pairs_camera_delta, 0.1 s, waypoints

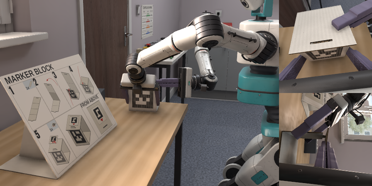R 60 -43 1407, -97 2 -24, 2 -99 -16, 2. L 14 34 1404, 12 54 83, 98 6 -18, 119. Base. Camera 1244, 0 -97 -26

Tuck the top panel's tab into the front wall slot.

R: position x=-2 y=+4 z=+3 rotation rx=+3.9 ry=+0.2 rz=-0.8 grip=-1 | L: position x=+0 y=+0 z=+0 rotation rx=-0.5 ry=-0.1 rz=+0.3 grip=-9
